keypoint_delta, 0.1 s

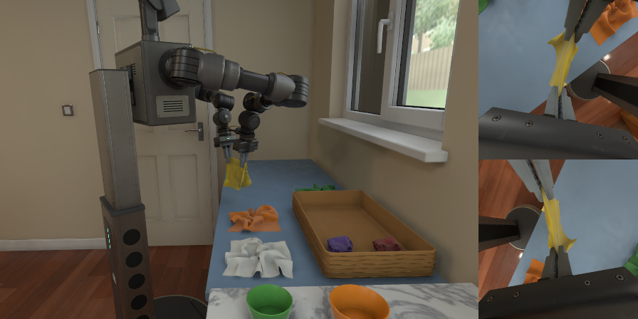R 10 319 1298, -14 98 17, 76 0 65, 4. L -57 318 1379, 14 98 -16, -77 0 -64, 4. Base. Camera 1299, 0 22 98, 100 2 0

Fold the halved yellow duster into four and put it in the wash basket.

R500500500497501497504501502 L500500500503500504496500498 B501500496
